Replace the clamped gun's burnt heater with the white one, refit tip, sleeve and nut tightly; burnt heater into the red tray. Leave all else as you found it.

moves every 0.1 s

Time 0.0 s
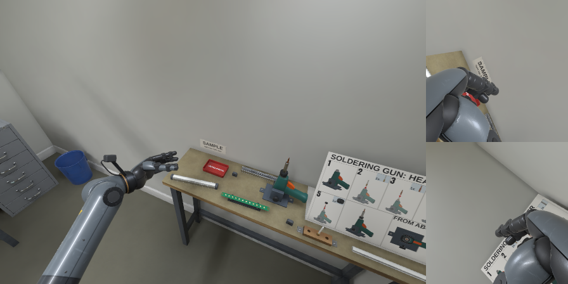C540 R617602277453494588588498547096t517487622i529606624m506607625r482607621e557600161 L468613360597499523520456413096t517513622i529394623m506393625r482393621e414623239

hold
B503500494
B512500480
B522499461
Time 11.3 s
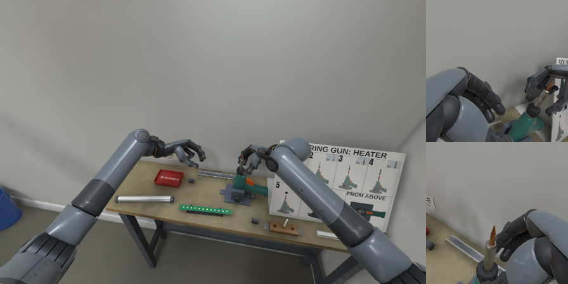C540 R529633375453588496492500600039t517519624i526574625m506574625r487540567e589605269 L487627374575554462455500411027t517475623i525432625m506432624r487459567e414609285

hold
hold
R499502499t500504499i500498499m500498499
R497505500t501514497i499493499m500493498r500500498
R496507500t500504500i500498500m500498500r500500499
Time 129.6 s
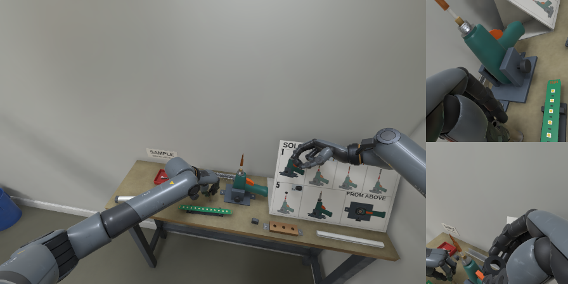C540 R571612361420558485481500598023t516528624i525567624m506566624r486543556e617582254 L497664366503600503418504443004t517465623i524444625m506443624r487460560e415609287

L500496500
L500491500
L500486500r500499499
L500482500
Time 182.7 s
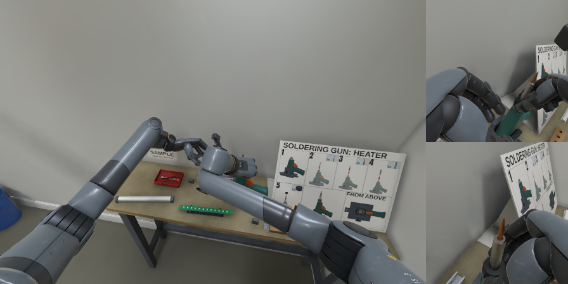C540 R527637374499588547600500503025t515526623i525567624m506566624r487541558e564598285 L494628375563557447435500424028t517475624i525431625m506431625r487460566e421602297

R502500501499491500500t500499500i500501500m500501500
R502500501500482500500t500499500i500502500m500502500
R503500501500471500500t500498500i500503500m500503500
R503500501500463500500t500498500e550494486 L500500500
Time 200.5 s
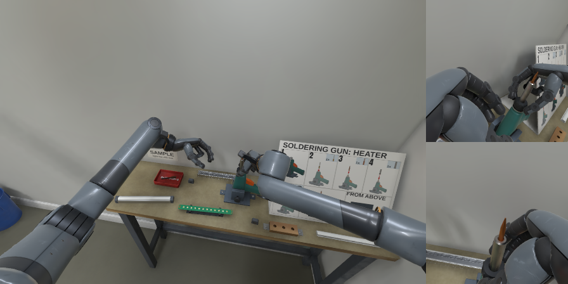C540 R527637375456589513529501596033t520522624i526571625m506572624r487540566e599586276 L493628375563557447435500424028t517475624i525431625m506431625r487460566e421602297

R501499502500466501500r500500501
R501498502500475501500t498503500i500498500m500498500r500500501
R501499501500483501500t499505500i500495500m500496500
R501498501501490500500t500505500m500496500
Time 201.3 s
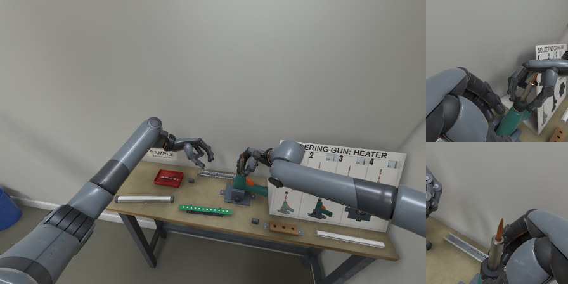C540 R528637375453588499499501600027t517523623i525566625m506566624r487540567e602573279 L493628375563557447435500424028t517475624i525431625m506431625r487460566e421602297

R499500497500524500500t503530492i499487496m500490496r500500497
R498500497500531499500t505537486i499482494m500485494r500500497e494529491
R498500498501535500500t506534487r500500497
R499500499501536500500t508533487i498480493m500485494r500500497e483524501
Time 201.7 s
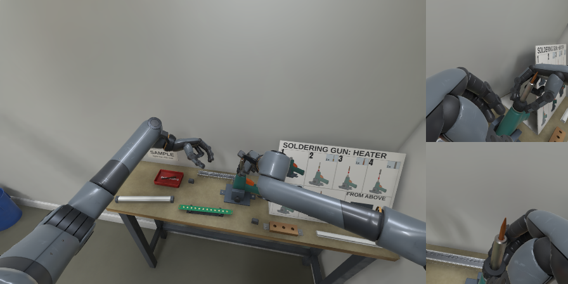C540 R527637375458588520543501590021t511528622i525566625m506565624r487540563e600585276 L494628375563557447435500424028t517475624i525431625m506431625r487460566e421602297

R500500499500536500500r500500497
R498500500500534500500t512533487r500500497
R497500501501528499500t513531488m500489494r500500497
R497500501501521499500t515529490i499482494m500490495e478506510
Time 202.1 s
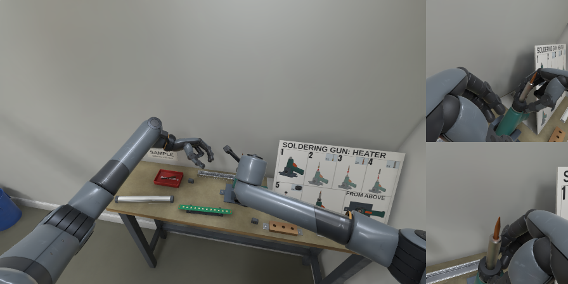C540 R528637374471589536578500563016t510530622i525565625m506561623r487540559e590593279 L493628375563557447435500424028t517475624i525431625m506431625r487460566e421602298

R496499504501512500500t514525491i499484494m500494496r500501498 L499501501
R496499505t514523493m500495497
Rt515521494i499485495r500501499
Rm500496498r500501499 L499501502
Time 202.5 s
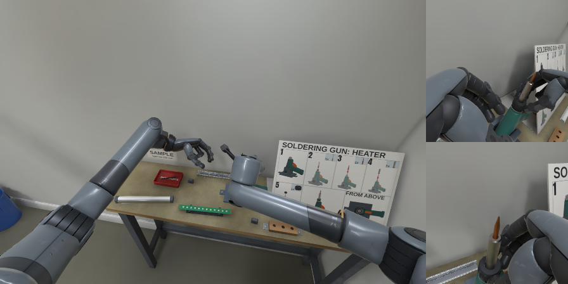C540 R528637374473589538582501557017t510530622i525566625m506561623r487541557e587593281 L493628375563557447435500424028t517475624i525431625m506431625r487460566e421602298

Rt512515496i499489496m500497498 L498501502
Rt504505499i500496499m500499499
Rt500499500i500501500m500501500r500499501
Rt500499500i500501500m500502500
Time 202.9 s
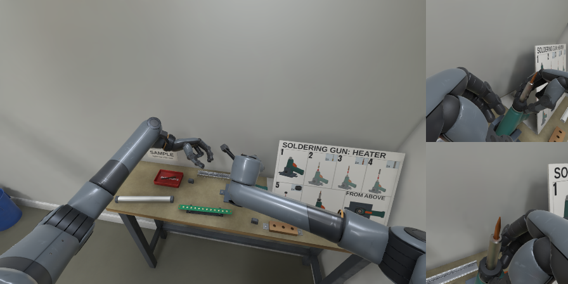C540 R528637374473588538582500557020t508528622i525567625m506562623r487541557e587593281 L493628375563557447435500424028t517475624i525431625m506431625r487460566e421602298

Rt501499500i500502500m500502500 L500501501
Rt502499500i500503500m500502500
R499499502t504496500i501505500m500506500r500500501 L501501500
Rt508491501i501509500m500513500r500499505
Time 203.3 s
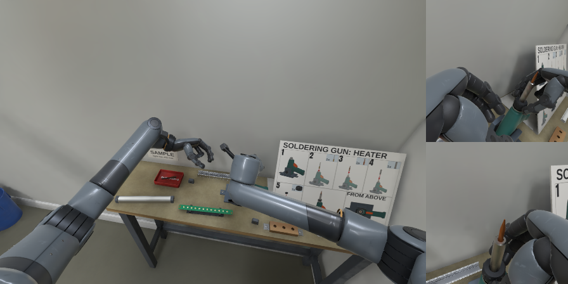C540 R528637375473588539582500557030t510523622i526571625m506568623r487541558e587593280 L493628375563557447435500424028t517475624i525431625m506431625r487460566e421602297

Rt509490502i501506500m500513501r500499506
Rt506494501m500507501r500500506
Rt502499501m500501501r500500504 L500499500
hold
hold
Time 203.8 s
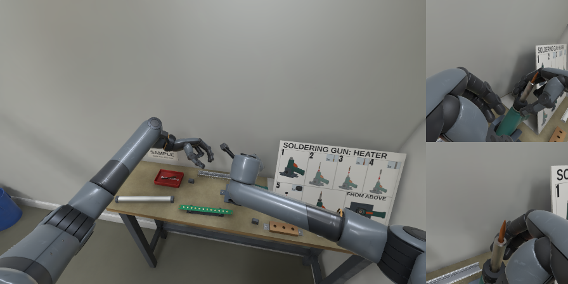C540 R527637375473588538582500557043t517517624i526576625m506577625r487540566e587593281 L493628375563557447435500424028t517475624i525431625m506431625r487460566e421602297

Rr500500501
R500499500
R501497499500497500500
R503493498500494500500
R506487497500488500500
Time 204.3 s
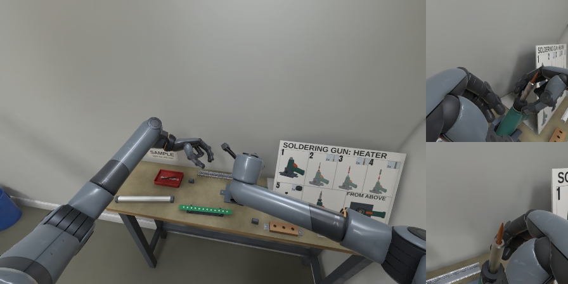C540 R528635374471588537579500561043t517517624i526576625m506577625r487540567e589592280 L493628375563557447435500424028t517475624i525431625m506431625r487460566e421602297

R510481495500483500500t500498500i500503500m500502500
R516476492501481502500t500494500i501506500m500506500
R522472489503481505500e541480475
R529470485506485509500e544480465
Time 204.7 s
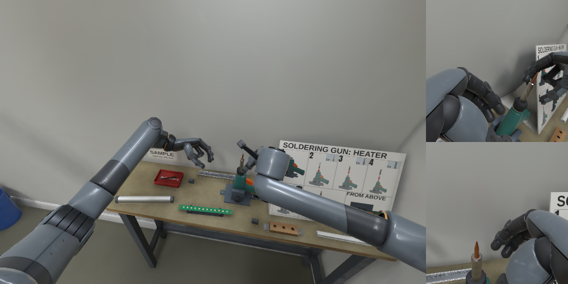C540 R534626371460587530561500580052t517513624i527581625m506581625r487540567e603586272 L493628375563557447435500424028t517475624i525431625m506431625r487460566e421602297

R534470482508490512500
R533474483508493513500i500501500
R528479485507495511500
R520485490505497508500 L499500500
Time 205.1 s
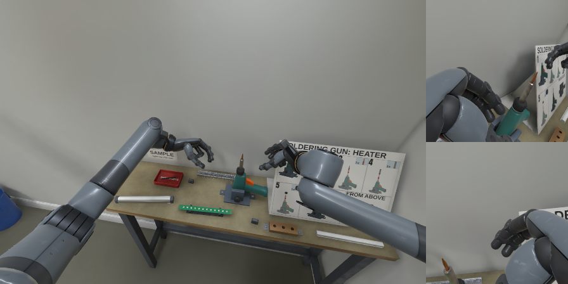C540 R547614364443575534551500586055t517511624i527582625m506583625r487540567e618580255 L493628375563557447435500424028t517475624i525431625m506431625r487460566e421602297

R513490494503498506500
R508494497501499504500
R504497498501499502500
R502499499
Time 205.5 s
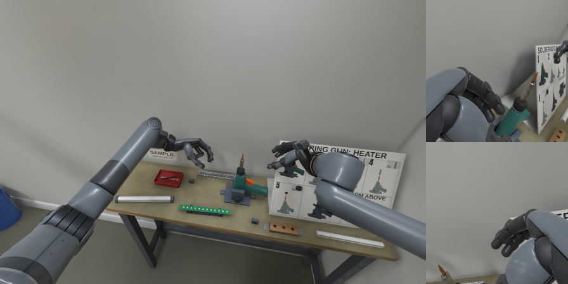C540 R551611362437570535549500587055t517511624i527582625m506583625r487540567e621578249 L493628375563557447435500424028t517475624i525431625m506431625r487460566e421602297

hold
R501500500 L501500500
hold
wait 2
R500500499
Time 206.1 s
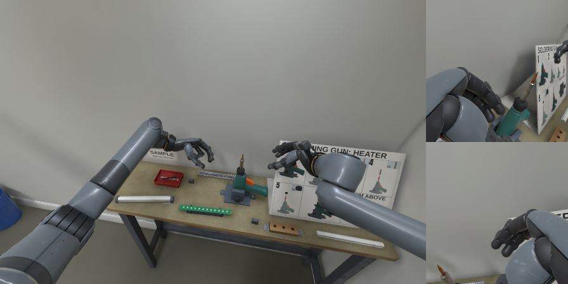C540 R551611362437570535549500587055t517511624i527582625m506583625r487540567e621577249 L494628375563557447435500424028t517475624i525431625m506431625r487460566e421602297

hold
hold
hold
hold
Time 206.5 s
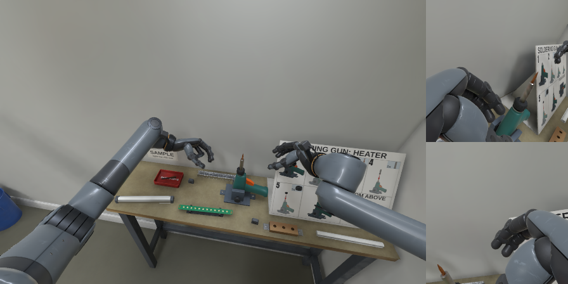C540 R551611362437570535549500587055t517511624i527582625m506583625r487540567e621577249 L494628375563557447435500424028t517475624i525431625m506431625r487460566e421602297

hold
hold
hold
hold
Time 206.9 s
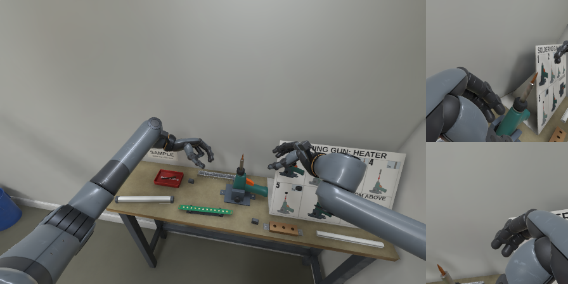C540 R551611362437570535549500587055t517511624i527582625m506583625r487540567e621577249 L494628375563557447435500424028t517475624i525431625m506431625r487460566e421602297

done
